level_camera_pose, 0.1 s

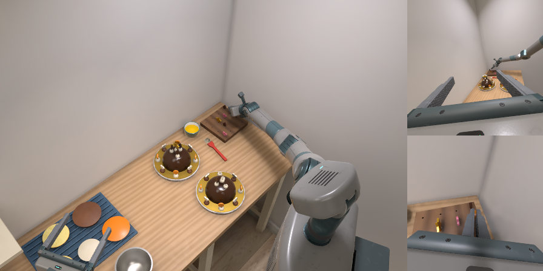R 223 1393 1440, -30 65 70, 92 0 40, 5. L -313 1005 502, 27 7 96, 96 8 -28, 128. Base. Camera 2342, 3 75 66, 100 -5 0
R556848610470565570592500540005 L422751376527507596596508472128 B500500500

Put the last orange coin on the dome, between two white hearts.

R555838605465565568589500546006 L422751375527507596596508472128
